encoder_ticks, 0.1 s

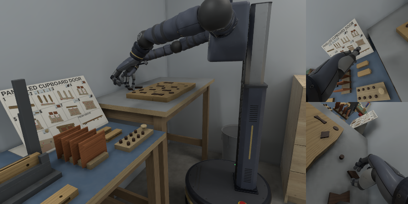R joints 72 20 -85 42 115 -53 -62, 686 -112 869, 2 5 -100, 37 93 5, 29, tips 15 24 124, 24 68 125, 6 68 126, -10 40 66, -22 39 60. L joints 52 88 -63 122 58 -52 44, 467 385 973, 0 0 -100, -100 0 0, 0, tips 64 -96 80, 23 -81 105, 5 -84 111, -13 -78 106, -32 -69 91. Torso joints 726. Base. Camera 92 1173 1133, 30 -91 -27, -95 -30 -5
2870,2278,1083,2527,3359,1448,1341,29,15,24,124,24,68,125,6,68,126,-10,40,66,-22,39,60,2644,3053,1328,3438,2707,1454,2554,0,64,-96,80,23,-81,105,5,-84,111,-13,-78,106,-32,-69,91,726,0,0,2048

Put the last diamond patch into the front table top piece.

2857,2268,1091,2504,3360,1451,1322,20,15,29,124,24,65,125,6,64,125,-10,40,66,-21,39,59,2644,3054,1328,3438,2706,1455,2554,0,64,-97,79,23,-81,105,4,-84,111,-13,-78,106,-32,-69,92,726,0,0,2048
